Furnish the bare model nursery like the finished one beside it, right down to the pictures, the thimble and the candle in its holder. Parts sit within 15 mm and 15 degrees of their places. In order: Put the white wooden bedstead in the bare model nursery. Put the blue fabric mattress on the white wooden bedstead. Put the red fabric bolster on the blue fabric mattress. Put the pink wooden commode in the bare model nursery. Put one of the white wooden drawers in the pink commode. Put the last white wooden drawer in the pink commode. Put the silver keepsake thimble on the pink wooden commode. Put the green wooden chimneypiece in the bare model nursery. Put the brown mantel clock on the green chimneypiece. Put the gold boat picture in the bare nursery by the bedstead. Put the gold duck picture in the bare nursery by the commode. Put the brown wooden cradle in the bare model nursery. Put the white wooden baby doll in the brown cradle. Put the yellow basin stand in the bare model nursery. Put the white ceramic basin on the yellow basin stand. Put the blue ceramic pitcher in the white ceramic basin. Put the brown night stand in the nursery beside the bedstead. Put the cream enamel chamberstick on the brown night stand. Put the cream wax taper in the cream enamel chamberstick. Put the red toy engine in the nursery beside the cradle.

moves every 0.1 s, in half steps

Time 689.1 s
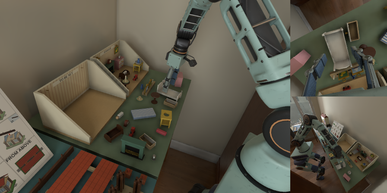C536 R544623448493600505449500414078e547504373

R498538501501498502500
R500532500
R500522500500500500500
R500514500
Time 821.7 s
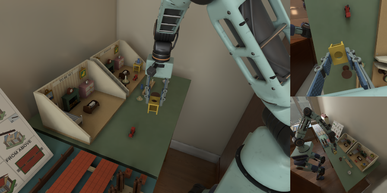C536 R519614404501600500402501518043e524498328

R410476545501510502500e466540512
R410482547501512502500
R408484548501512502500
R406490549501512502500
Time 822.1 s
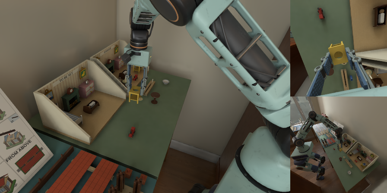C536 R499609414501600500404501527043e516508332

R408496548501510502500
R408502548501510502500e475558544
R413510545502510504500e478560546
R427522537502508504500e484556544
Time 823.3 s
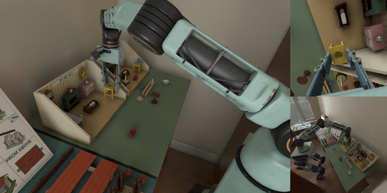C536 R474616427500600500407500536043e509528348

R500504500
R500510500
R500518500
R501524502
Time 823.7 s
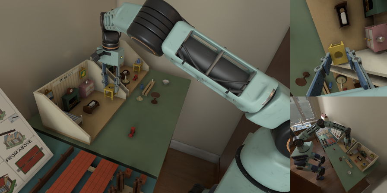C536 R474619427500600501407500536043e508529348

R503524501
R502520499500502500500
R499514498
R497510499500500500511
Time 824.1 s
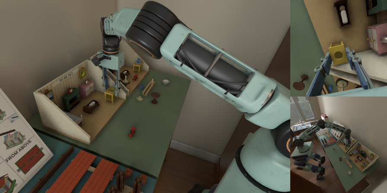C536 R474623427500600501407500537043e508531348

R500504500
hold
hold
hold
hold
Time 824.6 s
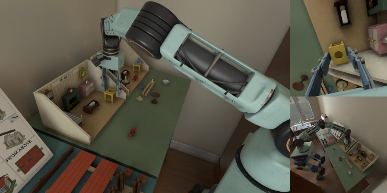C536 R474623427500600501407500536054e508531348

R500488500
R502474499
R513464496
R529462495
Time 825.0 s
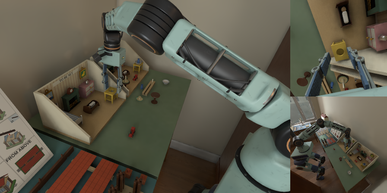C536 R475618427500600501407500537054e509528347

R554462505500498500500
R574464519500496500500e517466498
R587472540499494498500
R587484553499492498500
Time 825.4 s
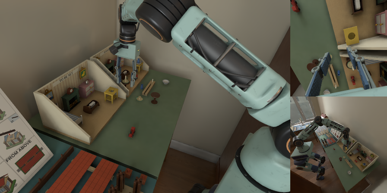C536 R492610432500600501406500533054e512521347

R586494565500490500500
R582498566500490500500
R582500571499490498500e528510562
R580504572500490500504e529518564
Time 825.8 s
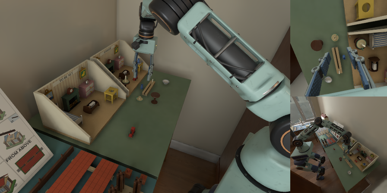C536 R508610445500600500404500527054e519520360

R577508573500490500500
R577510573500488500500
R577512573502488499500
R577516573503490501500
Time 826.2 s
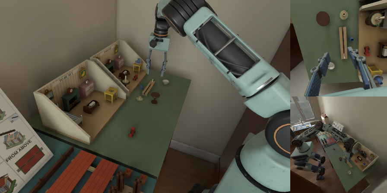C536 R527612463501600500401501517058e528525375

R576522572501490502500
R572524569500492500500e553546565
R562528556500494500500e544546552
R546532542503496501500
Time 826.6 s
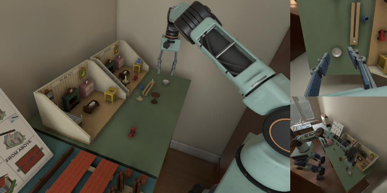C536 R542618476500600499401500512058e540534389

R529528526503496501500
R512522512
R502510504
hold
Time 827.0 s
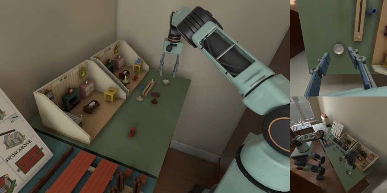C536 R545622479500600500401500510058e543538392

hold
hold
R500508500
R500516500
R500530500
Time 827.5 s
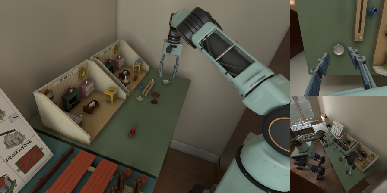C536 R544624479500600500401500510058e543538392

R500538500
R499540498
R500532500
R500522500
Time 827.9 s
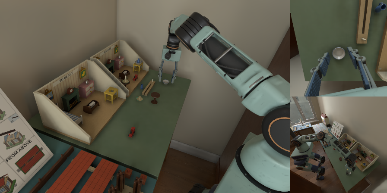C536 R544631479500600500401500510058e542542393

R500514500
hold
R500502500
R500500500500500500478
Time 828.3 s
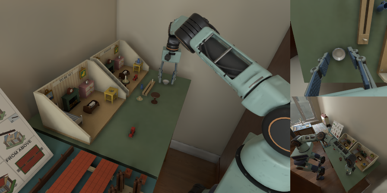C536 R545633479500600500401500510058e542543393

hold
hold
hold
hold
hold
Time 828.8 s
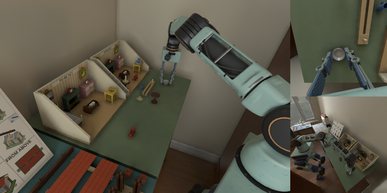C536 R545633479500600500401500510038e542543393

R499488498
R494476496
R479462486
R462454472
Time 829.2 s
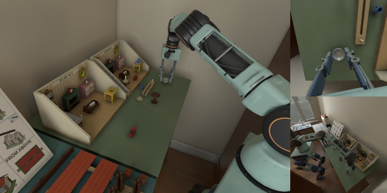C536 R543629478500600500401500510038e541539391

R443450457e455460455
R432450449e449462447
R426454445
R423454444
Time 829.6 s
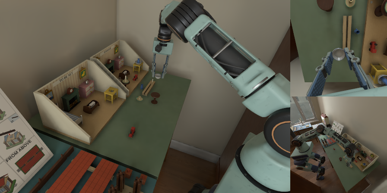C536 R528618467500600501401500510038e531530380

R423458444
R421462443
R419466440
R421470439e465486448
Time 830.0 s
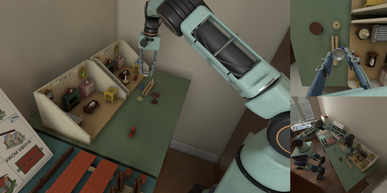C536 R513610456500600501401500510038e524523368

R419476440
R417482441
R417488441
R416498439
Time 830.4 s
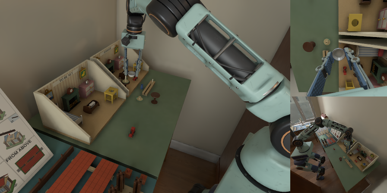C536 R493605441500600501401500510038e517521357

R418514438
R425526443e471520463
R441536458
R458542470
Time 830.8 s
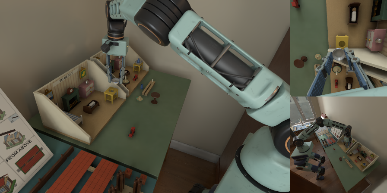C536 R477610429500600501401500510038e511524350

R478536482
R489524492
R497510499
hold
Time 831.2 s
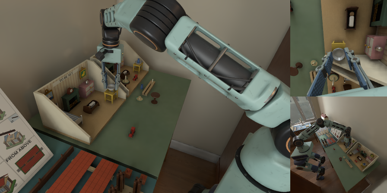C536 R474616427500600500401500510038e510527349

hold
R500504500
R500508500
R502510499
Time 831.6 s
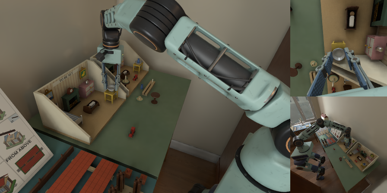C536 R474617427500600500401500510038e510527349

R501512497
R499510498
R500508500
hold
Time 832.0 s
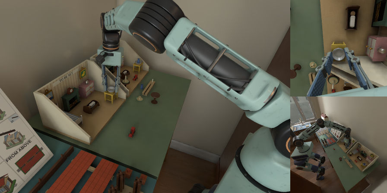C536 R474619426500600500401500510038e509528349

hold
hold
R500500500500500500512
hold
hold
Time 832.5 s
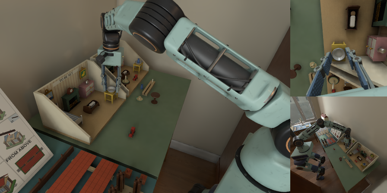C536 R474619426500600500401500510050e509528349

hold
R500494500
R500484500
R505468506500496500500
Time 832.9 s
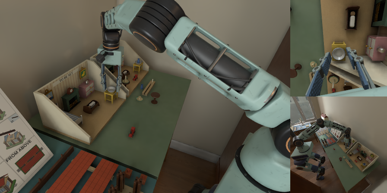C536 R474617426500600500401500510050e510527348

R514452515499492498500
R531446531497486499477
R547456550496480500500
R563472565495476498500e529504557
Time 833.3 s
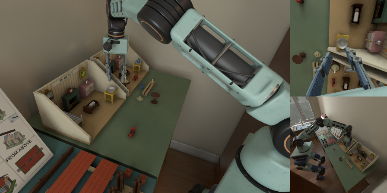C536 R479608431500600499400500502045e514523354

R571490570495472498500e528514562
R571506570495470498500
R572520569496470500500
R567530567496470500500
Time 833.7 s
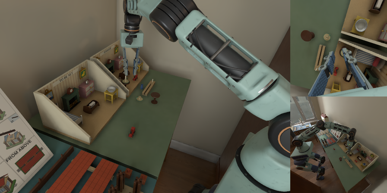C536 R496607448502600495402501478027e521527369

R565538564496472500500
R555544553497478499500
R541544538498484501500
R525538523498488501500
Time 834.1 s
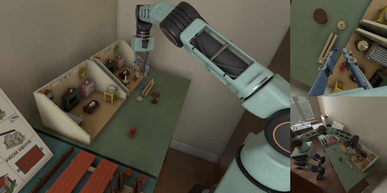C536 R508616460504600492408500461027e529535381

R512528512
R502518504
hold
R500502500
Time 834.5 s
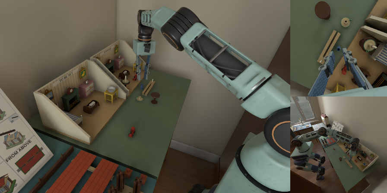C536 R509621461504600492409500459027e530538383

hold
hold
R500506500500498500500
R500514500
R501530497500498500500
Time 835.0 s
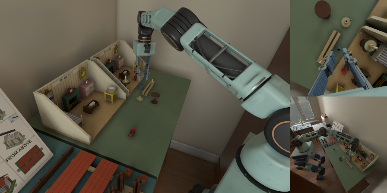C536 R509621461504600492409500458027e530539383

R501540497e488520495
R501538497e489520496
R500530500
R502522499
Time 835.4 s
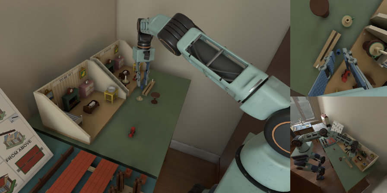C536 R509629461504600492409500458027e528542383

R502514499
R500506500
hold
hold
R500502500500498500483
